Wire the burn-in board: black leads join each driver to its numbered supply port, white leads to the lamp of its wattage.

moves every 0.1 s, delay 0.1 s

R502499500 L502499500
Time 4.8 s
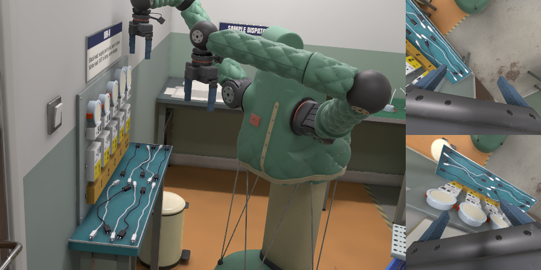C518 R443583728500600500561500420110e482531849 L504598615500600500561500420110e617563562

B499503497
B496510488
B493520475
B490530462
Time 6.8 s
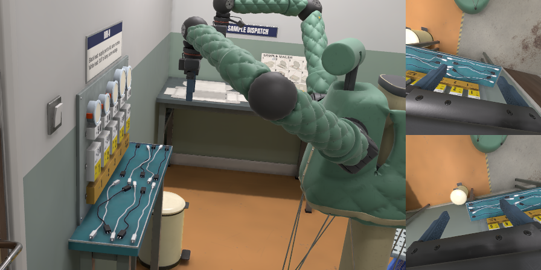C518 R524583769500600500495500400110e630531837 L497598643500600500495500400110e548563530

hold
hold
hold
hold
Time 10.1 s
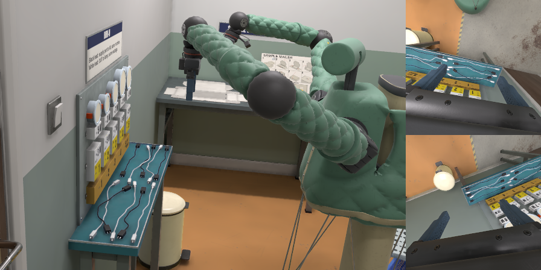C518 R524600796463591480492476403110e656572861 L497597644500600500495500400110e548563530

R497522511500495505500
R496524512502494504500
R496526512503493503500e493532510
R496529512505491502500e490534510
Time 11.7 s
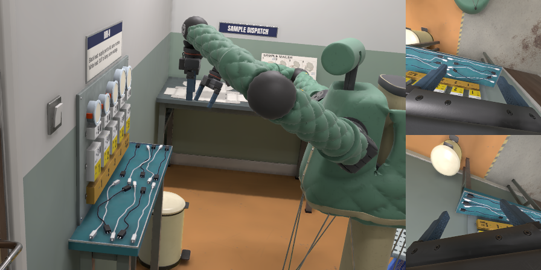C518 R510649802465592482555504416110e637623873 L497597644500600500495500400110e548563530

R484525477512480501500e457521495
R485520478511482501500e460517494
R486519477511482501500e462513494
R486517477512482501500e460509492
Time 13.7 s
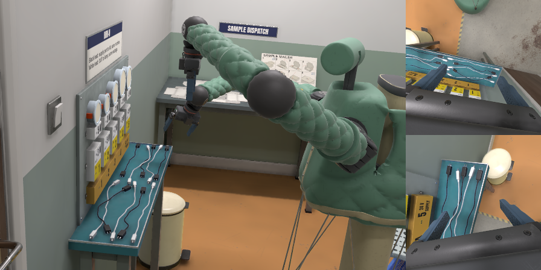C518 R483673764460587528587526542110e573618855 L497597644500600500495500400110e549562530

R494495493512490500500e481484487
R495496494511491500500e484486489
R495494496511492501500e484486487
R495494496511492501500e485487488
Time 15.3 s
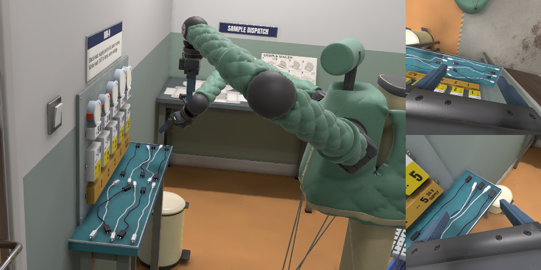C518 R476668761449571549569500572110e560601844 L497597644500600500495500400110e549562530

hold
hold
hold
R502497499
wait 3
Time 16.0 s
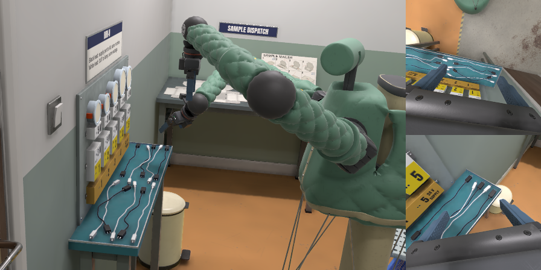C518 R477668760449571548569500572110e560600844 L497597644500600500495500400110e549562530

L504502506503497499460
L507505514506493497460
L509507519508490496460
L510507522509488495467
L511507525511487494500
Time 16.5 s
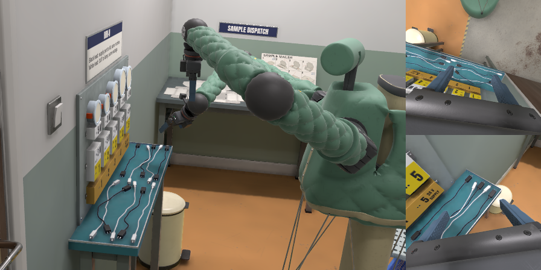C518 R477668760449571548569500572110e560600844 L499600648503600506503506400071e547564530

L513508527512486493500e491509503
L514508528512484491500e492508503
L515506530512482489500e492508503
L515505532513480487500e490510504
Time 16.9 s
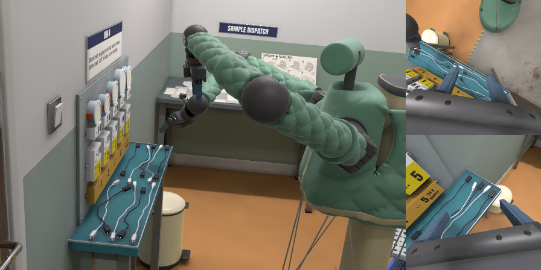C518 R477668760449571548569500572110e560600844 L504603659510597523524520405060e545566531

R501498500 L515503533513479486500e490510503
L516502534513477483500e491510503
L515500535513476481500e491510503
L514498535513475479500e491510503
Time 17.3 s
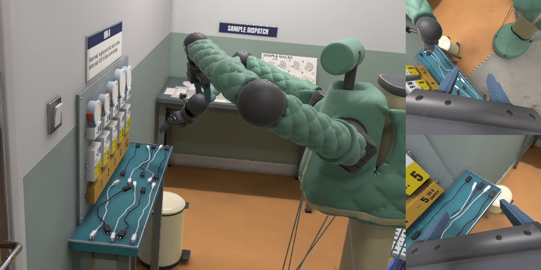C518 R477668761449571548569500572110e560600844 L510605673519588543555527421060e543568531

L514496534512474476500e492509503
L512495533512473474500e492510503
L509493532511472472500e493508503
L506492531511471469500e493506504
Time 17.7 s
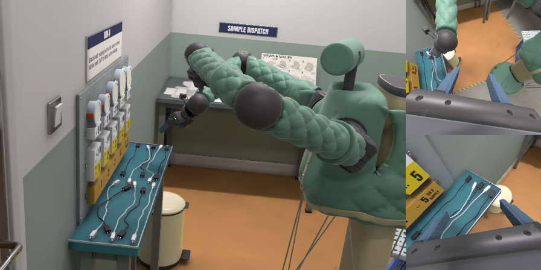C518 R477668761449571548569500572110e560601844 L515604687526572565586513451060e542571532

L504492529510472468500e494504504
L500491527510471465500e494505504
L496492524509472464500e494504504
L492493520509472463500e495503504
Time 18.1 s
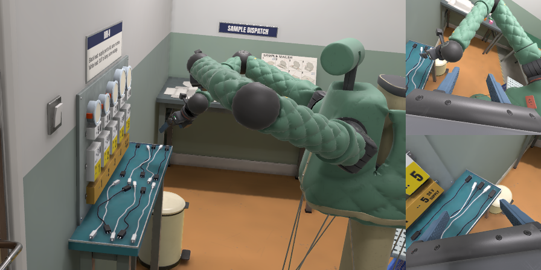C518 R477668761449571548569500572110e560600844 L516602699523550584596474489060e541571533

L489495517509472461500e495501504
L486498514509472460500
L482501511509471459500
L480505507509472459500
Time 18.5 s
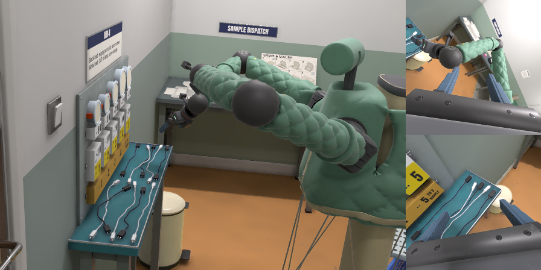C518 R477668761449571548569500572110e560600844 L511600707509530595566427516060e540569534

L478507503509472459500
L477512499510472459500
L476515496510472460500
L476521491511472460500
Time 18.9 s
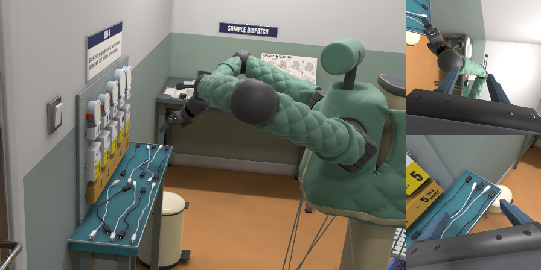C518 R477668761449571548569500572110e560600844 L502603709485520597506402521060e539570535

L477523488511472461500
L479527484510472464500
L481529481510472465500
L483532477511471466500e489532499
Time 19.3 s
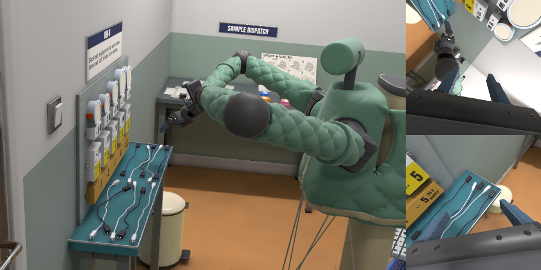C518 R477668761449571548569500572110e560600844 L492613705459522588449414497060e535579534

L486534475511470468500e490529498
L490535473510470471500
L492535471509471474500
L496534470508472476500
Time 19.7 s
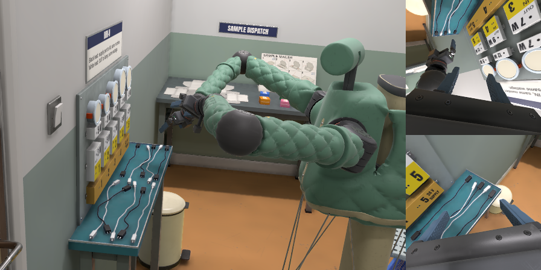C518 R477668761449571548569500572110e560600844 L486628696438535570425448459060e532590533

L499533469508472478500e494519501
L502533468507472480500e495516501
L505531468506473482500e496514500
L507528469505474485500e496513500
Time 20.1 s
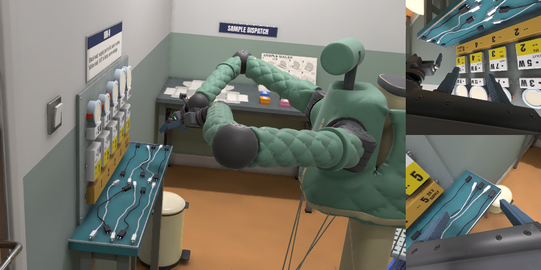C518 R477668761449571548569500572110e560600844 L484642683428550548436478427060e530598532

L508526469505475486500e497513500
L510524471504477488500e497512500
L510521471503478490500e497512502
L511518474502480492500e497510501
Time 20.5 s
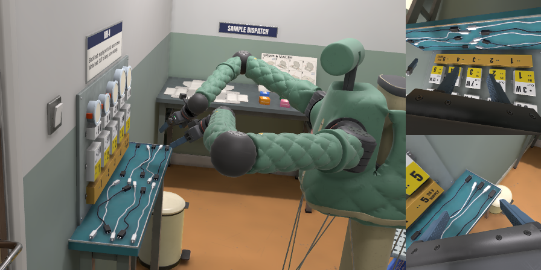C518 R477668761449571548569500572110e560600844 L487654671426562527462495408060e530603532

L511515477501482493500e497508500
L510512479501484494500e498507501
L509509482501487496500e499506500
L506505489500492498500
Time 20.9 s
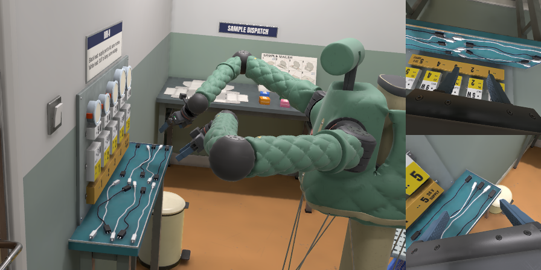C518 R477668761449571548569500572110e560600844 L491661661428569509487500401060e529606532

L503501496
hold
hold
hold
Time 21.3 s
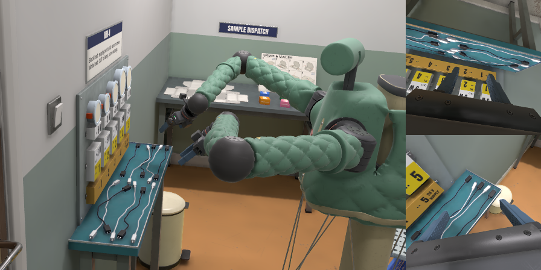C518 R477668761449571548569500572110e560600844 L492662658429571504494500400060e529606532

hold
L502498499
hold
L502498499
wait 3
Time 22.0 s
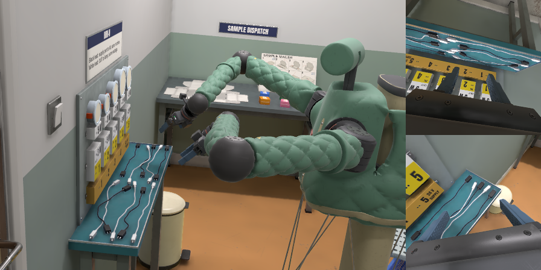C518 R477668761449571548569500572110e560600844 L493662658429571504494500400060e529606532

R496502503500501500460
R489506509500504500460
R477514517501508500460
R467520524501511500460
R460525530500513500472e483514489
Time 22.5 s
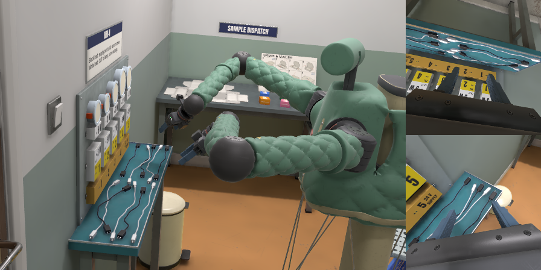C518 R472671764452571552573500568070e558602843 L493662658429571504494500400060e529606532

R457526534500514501500e481513486
R456527534500514501500e479514484
R456527533501514500500
R459528533500514500500
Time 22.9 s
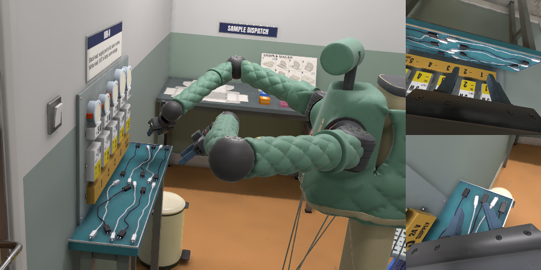C518 R454682778462571560585500553042e552607839 L492662658429571504494500400060e529606532

R464529529500512501500
R475528523500508501500
R485526516501504501500
R494520509e490513491
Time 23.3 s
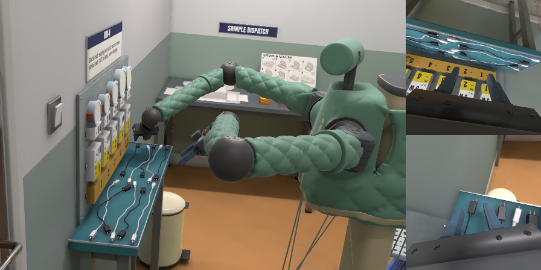C518 R440695790473571565592499538042e545614833 L492662658429571504494500400060e529606532

R498516504500500500500e492508492
R500508501e493506493
R501505500
hold
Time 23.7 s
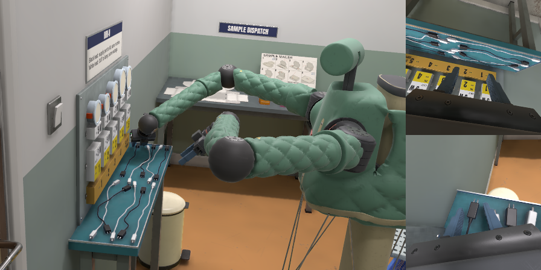C518 R438703793474571566593499537042e543617832 L493662658429571504494500400060e529606532

hold
hold
R501498499500500500460
R501498499500500500460
R501498499500500500460
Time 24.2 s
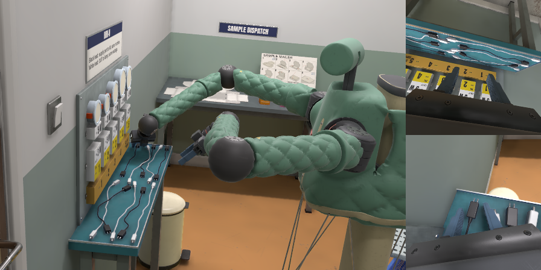C518 R438703793474571566593499537042e543617832 L492662658429571504494500400060e529606532

R501498499500500500490
R501498499500500500491
R501498499500500501491
R501498500500500501491
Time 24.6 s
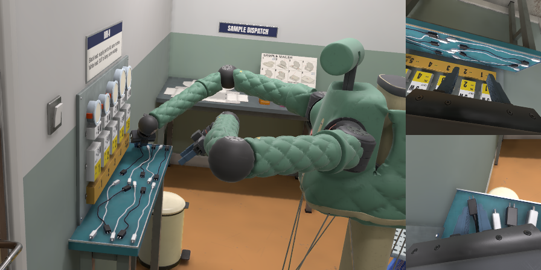C518 R438703793474571566593499537017e543617832 L492662658429571504494500400060e529606532

hold
hold
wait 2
R502495499 L501498499500500500480
R505490499
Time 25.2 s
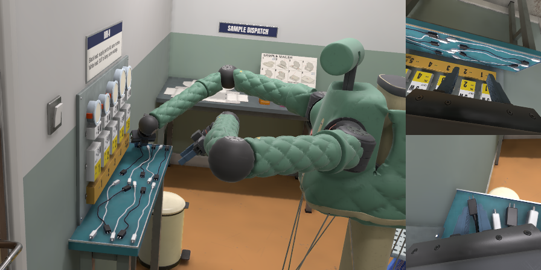C518 R438703793474571566593500537017e544617832 L492662658429571504494500400060e529606532

R510483497500499500500
R517477495500498500500 L501499500
R526470491500495500500
R535467487500492500500
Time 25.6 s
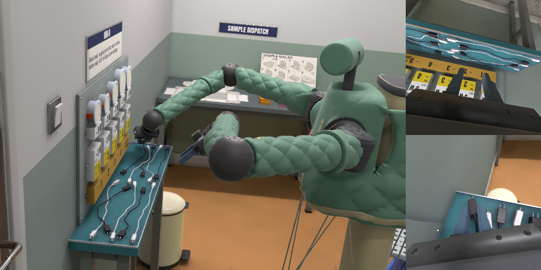C518 R443696791472571565592500539017e546615835 L492662658429571504494500400040e529606532

R543467481500488500500e521486517
R549468477501486499500e524485519
R552468474501484499500e524486517
R552469471500483499500e524489516
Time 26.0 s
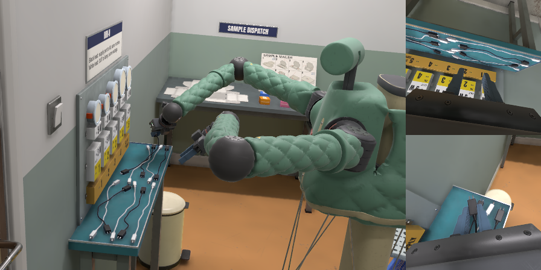C518 R460683783461570560584500555017e557608843 L492662658429571504494500400040e529606532

R547468468500483500500e520490513
R541465464500484500500e512488506
R534461459500485500500e503485499
R527460456500487499500e494482492
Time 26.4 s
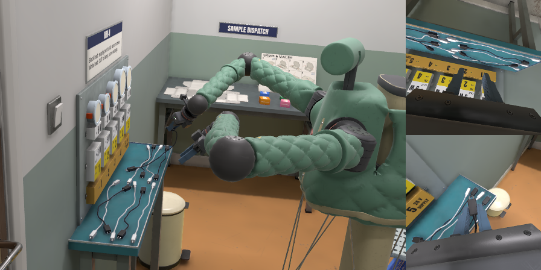C518 R478670770448570549568500573017e567603850 L492662658429571504494500400040e529606532

R521456450500487499500e487479487
R517455448500487500500e483474481
R516455447500488500500
R514456448500488500500
